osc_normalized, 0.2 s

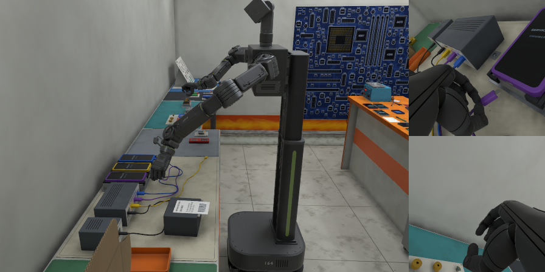R 504 -377 198, 50 -20 -84, 73 -41 54, 7, tips 15 25 91, 15 53 92, 6 37 62, -8 34 55, -18 33 50. L 545 500 35, 13 -5 -99, -34 -94 0, 0, tips 15 -32 90, 16 -44 92, 6 -37 57, -8 -35 50, -18 -34 45. Base. Camera 291 1730 681, 4 -94 -34, -100 -4 -1

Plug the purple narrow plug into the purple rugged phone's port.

[0.000, 0.000, 0.000, 0.000, 0.000, 0.000, 0.82, 0.000, 0.000, 0.000, 0.000, 0.000, 0.000, 0.000, 0.000, 0.000, 0.000, 0.000, 0.000, 0.000, 0.000, 0.000, 0.009, -0.016, 0.000, 0.113, 0.006, 0.110, 1.00, 0.000, -0.010, -0.003, 0.000, 0.007, 0.000, 0.000, 0.000, 0.000, 0.001, 0.000, 0.007, -0.001, 0.002, 0.008, 0.000, 0.000, 0.000]
